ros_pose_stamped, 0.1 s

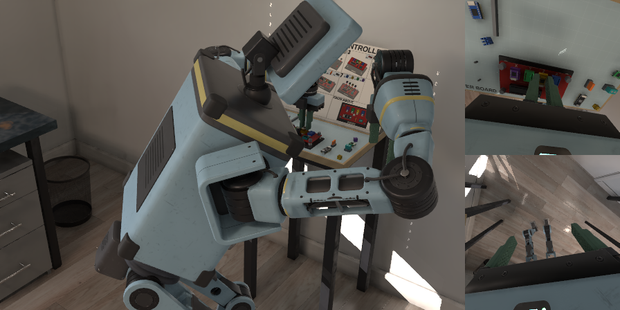R 411 -132 1102, 0 0 -100, 0 -100 0, 110. L 390 498 864, 0 -1 -100, 70 -71 0, 14. Base. Camera -87 -1296 1757, 11 87 -48, 99 -12 0
right_pose: {position: {x: 0.4113, y: -0.1324, z: 1.1020}, orientation: {x: -1.000, y: 0.000, z: 0.000, w: 0.000}}
right_gripper: {position: 0.1100}
left_pose: {position: {x: 0.3898, y: 0.4983, z: 0.8637}, orientation: {x: 0.925, y: 0.381, z: -0.002, w: 0.002}}
left_gripper: {position: 0.0144}
base: {forward: 0.0000, left: 0.0000, turn_left: 0.000}

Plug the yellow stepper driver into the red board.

right_pose: {position: {x: 0.4113, y: -0.1323, z: 1.1020}, orientation: {x: -1.000, y: 0.000, z: 0.000, w: 0.000}}
left_pose: {position: {x: 0.3898, y: 0.4983, z: 0.8596}, orientation: {x: 0.925, y: 0.381, z: -0.002, w: 0.002}}
left_gripper: {position: 0.0077}
base: {forward: -0.0001, left: 0.0000, turn_left: 0.000}
